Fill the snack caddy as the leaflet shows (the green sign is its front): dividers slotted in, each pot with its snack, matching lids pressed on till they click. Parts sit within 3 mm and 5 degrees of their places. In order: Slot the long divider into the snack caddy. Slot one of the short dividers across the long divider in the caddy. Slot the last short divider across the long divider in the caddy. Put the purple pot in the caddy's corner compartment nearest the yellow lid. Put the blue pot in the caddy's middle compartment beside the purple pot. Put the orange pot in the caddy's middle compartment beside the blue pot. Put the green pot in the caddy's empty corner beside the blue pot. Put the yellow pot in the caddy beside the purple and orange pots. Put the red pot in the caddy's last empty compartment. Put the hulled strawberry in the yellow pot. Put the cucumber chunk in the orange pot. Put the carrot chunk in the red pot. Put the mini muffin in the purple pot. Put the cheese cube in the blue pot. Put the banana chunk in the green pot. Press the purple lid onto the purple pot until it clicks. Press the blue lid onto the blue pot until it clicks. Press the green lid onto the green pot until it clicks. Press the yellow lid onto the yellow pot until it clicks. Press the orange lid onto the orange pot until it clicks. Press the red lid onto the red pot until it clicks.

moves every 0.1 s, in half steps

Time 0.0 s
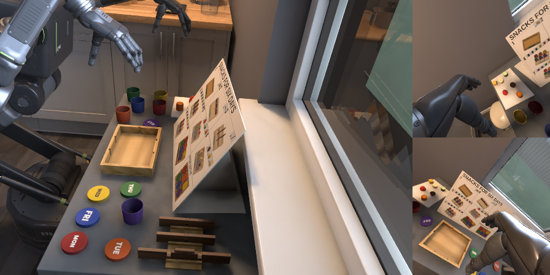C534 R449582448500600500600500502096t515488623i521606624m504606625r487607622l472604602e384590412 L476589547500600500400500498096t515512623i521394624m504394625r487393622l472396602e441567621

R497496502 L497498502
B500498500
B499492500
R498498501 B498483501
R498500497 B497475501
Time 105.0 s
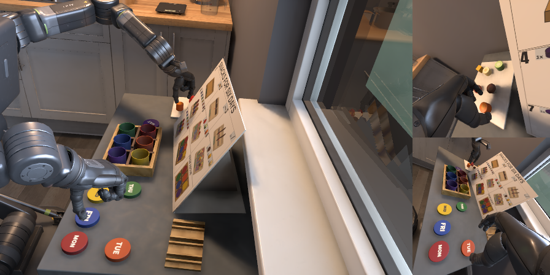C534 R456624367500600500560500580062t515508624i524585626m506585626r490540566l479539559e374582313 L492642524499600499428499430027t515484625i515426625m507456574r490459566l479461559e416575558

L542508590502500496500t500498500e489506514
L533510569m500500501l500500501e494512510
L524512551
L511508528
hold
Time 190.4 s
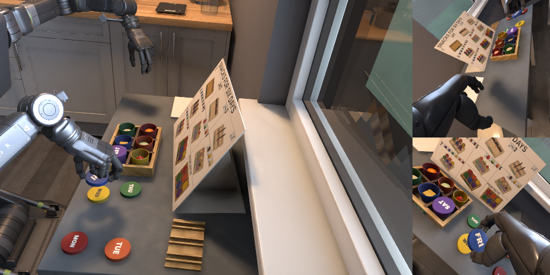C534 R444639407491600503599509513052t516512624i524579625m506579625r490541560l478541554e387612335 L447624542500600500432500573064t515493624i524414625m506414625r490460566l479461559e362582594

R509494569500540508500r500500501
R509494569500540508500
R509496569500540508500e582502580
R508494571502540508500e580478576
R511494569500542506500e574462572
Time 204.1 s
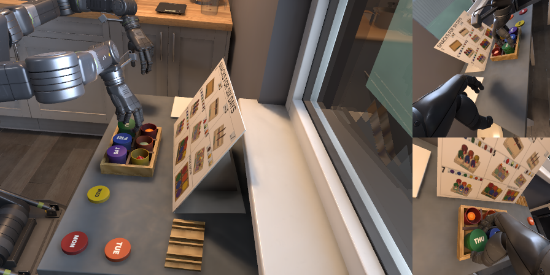C534 R449642472484598510581519444051t515512625i524577625m506578625r490543556l478542552e430573403 L447624542500600500432500573064t515493624i524414625m506414625r490460566l479461559e362583594

R490500503487500481500
R492502504487500479500
R492502504487500479500
R494504502489500483500
R498502498493500490500
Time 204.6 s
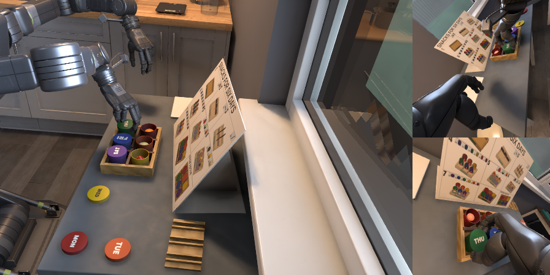C534 R448643472500600500582500443051t515512625i524577625m506578625r490543556l478542552e429571411 L447624542500600500432501573064t515493624i524414625m506414625r490460566l479461559e362583594

R500504496
R500504496
R500506496
R500506498e500502502
R500506498e498496506
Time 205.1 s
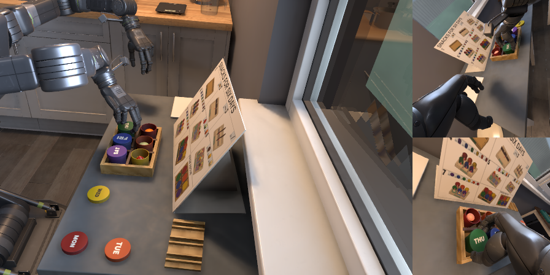C534 R448645472501600499582499443050t515512625i524577625m506578625r490543556l478542552e429572412 L447624542500600500432501573064t515493624i524414625m506414625r490460566l479461559e362583594

Re500500504
hold
R498502498
hold
R498498498
hold
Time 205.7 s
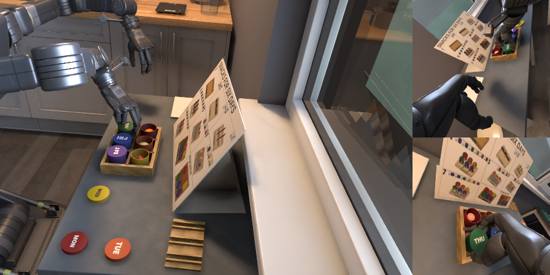C534 R448645472500600499582499443050t515512625i524577625m506578625r490543556l478542552e429572412 L447624542500600500432500573064t515493624i524414625m506414625r490460566l479461559e362583594

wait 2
Ri499493499l500500499
R498500498t500507500i499497500m500497500
R498502498t500499500i500501500m500501500l500500501
Rl500500501
Rt500499500i500502500m500502500
R498500498t500498500i500502500m500502500
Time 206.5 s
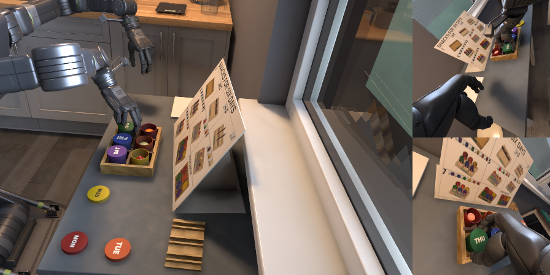C534 R448645472500600499582499443055t515510625i524579626m506580625r490543556l478542552e429572412 L447624542500600500432500573064t515493624i524414625m506414625r490460566l479461559e362583594

R498496498t500497500i500503500m500503500
R498480498t500492500i500510500m500509500r500499504l500500501
R498464494t500495500l501498505
R495460474500506500500r500497504l501499503
R493468448500512500500r500499505l501497504
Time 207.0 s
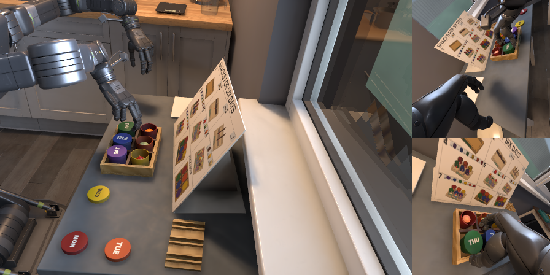C534 R448640469500600499581499441070t515504625i524589626m506589625r490540561l478540555e429569410 L447624542500600500432501573064t515493624i524414625m506414625r490460566l479461559e362583594

R490482417500518500500r500499505l501499503
R489490399502522500500r500501503l501499503e496486426
R490496389500526500500r500500502e492484417
R489498391500526500500l500500501e484468425
R487500391500526502500e480472425
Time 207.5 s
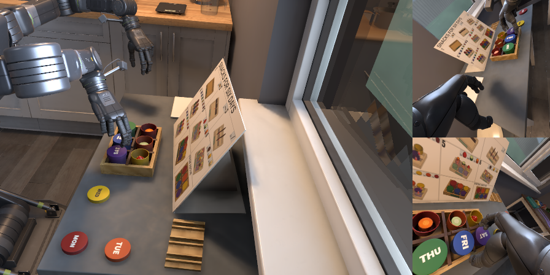C534 R446638445501600500568499427070t515504625i524589626m506589625r490540566l479539559e427565392 L447624542500600500432500573064t515493624i524414625m506414625r490460566l479461559e362583594

R487498391500526500500e476478417
R488502389500528500500e476496415
R488504389500528500500
R488510391500526502500
R489514393500524500500
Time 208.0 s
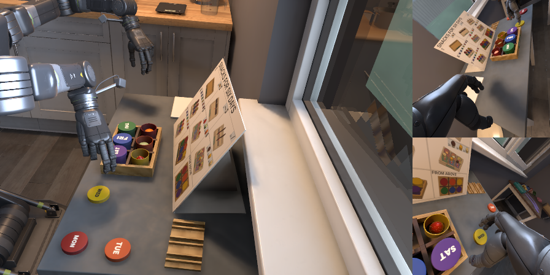C534 R443640419500600500550500414070t515504625i524589626m506589625r490540566l479539559e420563370 L447624542500600500432500573064t515493624i524414625m506414625r490460566l479461559e362583594

R489530409500522500500
R492542429500520500500e482522459
R494546460500516502500
R499542482500512500500
R498528494
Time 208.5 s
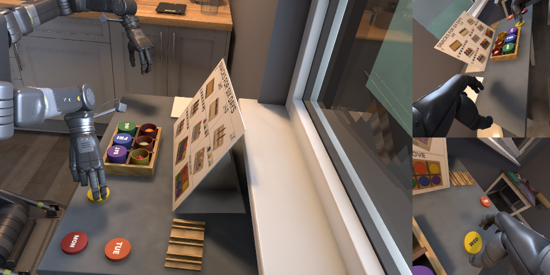C534 R442650406500600501538501407070t515504625i524589626m506589625r490540566l479539559e417569360 L447624542500600500432500573064t515493624i524414625m506414625r490460566l479461559e362583594

R498512498
hold
hold
hold
R498516500t500504500i500496500m500495500
R498530500498500500500
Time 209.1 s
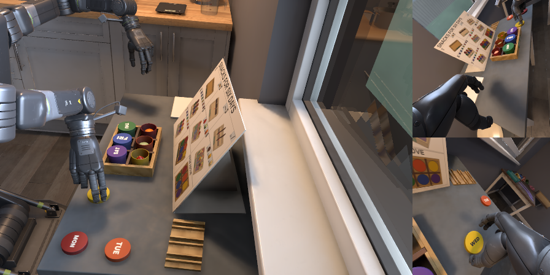C534 R442651407500600500538500407069t515505625i524589626m506588625r490540566l479539559e417570361 L447624542500600500432501573064t515493624i524414625m506414625r490460566l479461559e362583594

R498534500t500504500i500496500m500495500
R500520498t500504500i500495500m500495500
R498508498t500504500i500495500m500495500
Rt500504500i500495500m500495500
Ri500495500m500495500
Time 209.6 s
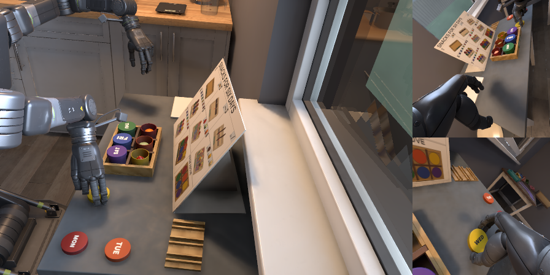C534 R442656407500600499537499407056t515510625i524581626m506580625r490540566l479539559e419573362 L447624542500600500432501573064t515493624i524414625m506414625r490460566l479461559e362583594

R498502498t500504500i500495500m500495500
Rt500499500i500495500m500495500
Rt500501500i500499500m500499500
Rt501507500i499498500m500498500r500500499
Rt501511499i499497499m500497499r500500497l501500497
hold
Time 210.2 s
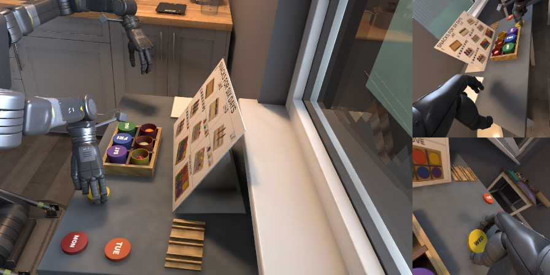C534 R442656406500600499537499407053t515509625i524577626m506577625r490540565l479539559e419573362 L447624542500600500432500573064t515493624i524414625m506414625r490460566l479461559e362583594

Rt501511499i500495499m500495499r500500497
Rr500500497l501501497
R498494498t500509500i500496500
R498482498t500508500m500496500r500500497
R504464506502500500500t500507500m500497500r499501498l500501499
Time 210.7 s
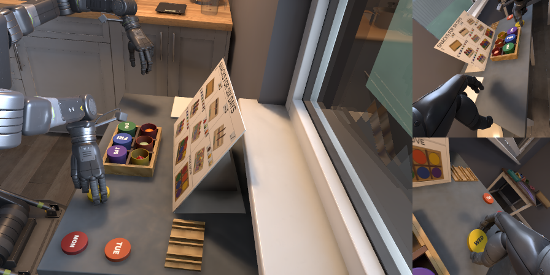C534 R442655406500600500538500407052t515511624i524577625m506577625r491540560l480540554e418573362 L447624542500600500432500573064t515493624i524414625m506414625r490460566l479461559e362583594

R513448517506496502500i499497500l499501499
R532444536510492505500t500506500m500497499r499502499e499468512
R549448557514486509500r500501500e507472522
R562456573516484509500l501500501e516482537
R568464580518484509500r500500501e520492543
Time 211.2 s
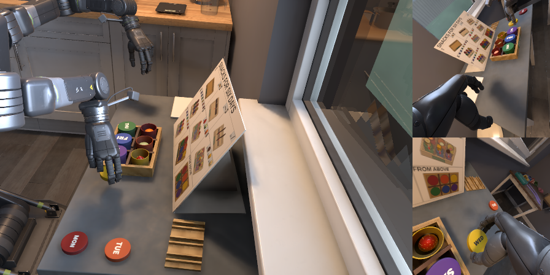C534 R451643417495600508544509411052t515510625i524577626m506577625r490542559l478541553e419567366 L447624542500600500432500573064t515493624i524414625m506414625r490460566l479461559e362583594

R564472575518486507500e522498547
R559476569516486507500e520502543
R549484557514488505500t500506500e518504541
R540492544510490505500l500500501
R525498529
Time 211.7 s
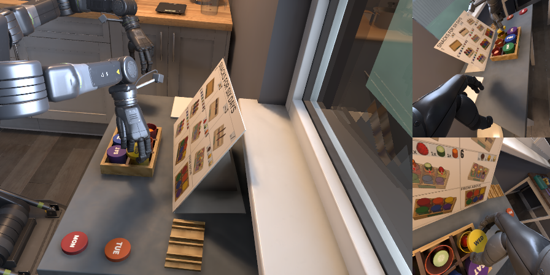C534 R464639434487597518553522418052t515510625i524577626m506577625r490542560l479541554e424567376 L447624542500600500432500573064t515493624i524414625m506414625r490460566l479461559e362583594

R509500512504498500500
hold
hold
Rt500508499r500500501
R498502496502500500500t500513499i500495499m500495499r500500499l500500499
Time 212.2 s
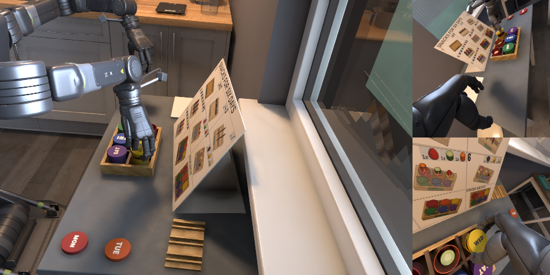C534 R466639436487597520553524419052t515510625i524577626m506577625r490542560l478541555e424568377 L447624542500600500432500573064t515493624i524414625m506414625r490460566l479461559e362583594

R498508496504500504500t500515499i500493499m500494499r500501498l500500498
R498510494
R498510496i499493499m500493498r500501497l500501498
R496508500t501514498m500492498
R494504504
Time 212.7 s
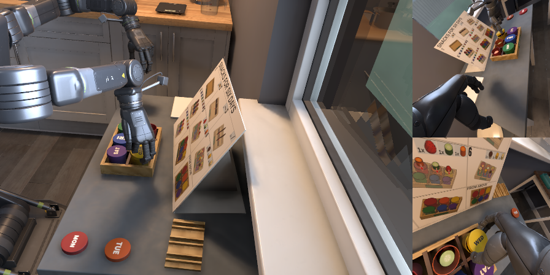C534 R466641435485596521553526419051t514511625i524577625m506577625r490543557l478541552e425570377 L447624542500600500432500573064t515493624i524414625m506414625r490460566l479461559e362583594

R494500506496500498500
R494500506490500494500
R494502506485500489500
R494502506481500487500
R494502506479500487500
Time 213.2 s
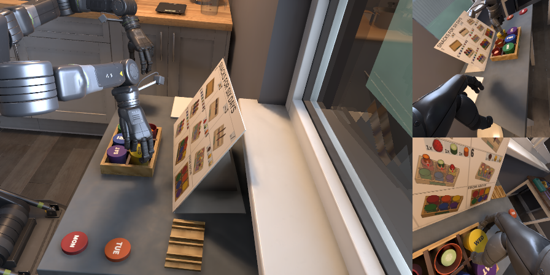C534 R465642437490599513554516417051t514511624i524577625m506577625r490543556l478542552e426569382 L447624542500600500432500573064t515493624i524414625m506414625r490460566l479461559e362583594

R494502506479500487500
R494502504483500489500
R498502500
R500504496t502515499l500500499
R500506494
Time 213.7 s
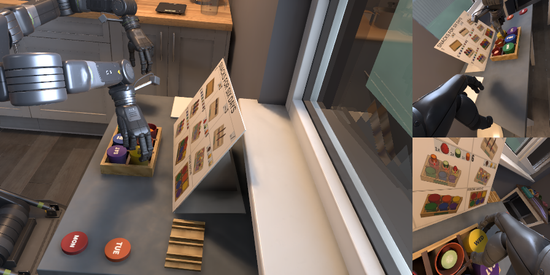C534 R464643437497600501555502416051t515511624i524577625m506577625r490543556l478542552e427568388 L447624542500600500432500573064t515493624i524414625m506414625r490460566l479461559e362583594

R498506496
R498508496
R498506498
hold
hold
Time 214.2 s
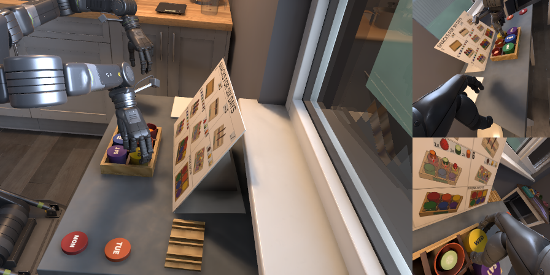C534 R464645437497600501555502416050t515511624i524576625m506576625r490543556l478542551e427569388 L447624542500600500432501573064t515493624i524414625m506414625r490460566l479461559e362583594

hold
R500500500
R502498502
hold
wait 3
R498500498500498498500t500511499i499495499m500495499
